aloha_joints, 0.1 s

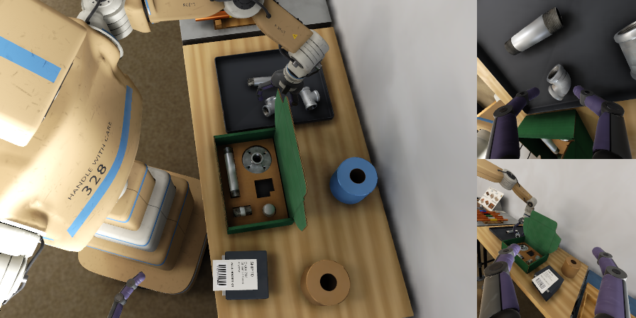R joints -31 47 54 141 -48 29 145, 306 -265 348, 56 82 -7, 80 -52 29, 121, tips 0 -69 146, 0 68 147. L joints 93 30 -130 56 -68 37 -64, 403 369 52, -27 -14 -95, 96 -3 -27, 55, tips 0 36 146, 0 -36 147. Torso joints 526. Base. Camera 446 -231 1181, -8 33 -94, 97 26 1
[1.622, 0.521, -2.265, 0.986, -1.190, 0.641, -1.109, 0.44, 0.000, 0.036, 0.146, 0.000, -0.036, 0.147, -0.545, 0.812, 0.934, 2.460, -0.833, 0.508, 2.536, 0.96, 0.000, -0.069, 0.146, 0.000, 0.068, 0.147, 0.526, 0.000, 0.000, 0.000]

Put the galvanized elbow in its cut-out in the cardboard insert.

[1.570, 0.495, -2.275, 0.929, -1.152, 0.647, -1.114, 0.37, 0.000, 0.031, 0.146, 0.000, -0.031, 0.147, -0.545, 0.811, 0.934, 2.461, -0.833, 0.508, 2.536, 0.82, 0.000, -0.059, 0.145, 0.000, 0.058, 0.146, 0.526, 0.000, 0.000, 0.001]
